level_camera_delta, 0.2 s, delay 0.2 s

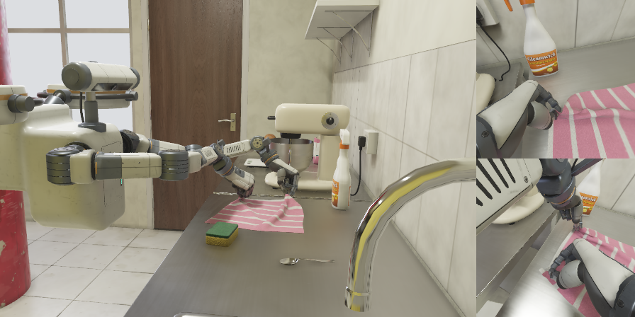R 26 404 1361, 2 89 45, 100 2 -7, 0, tips 17 41 122, 17 52 123, 7 45 63, -10 43 56, -22 42 51. L 185 388 1315, -2 88 -48, -100 -2 0, 0, tips 7 -45 121, 18 -50 123, 7 -45 63, -10 -43 56, -22 -42 51. Camera 1333, 0 19 98, 100 -2 0

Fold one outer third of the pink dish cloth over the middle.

R500485499t499501501i499499501m500499506r500499505l501499504 L500500500t511478490i504523486m500500500r500500500l500500500
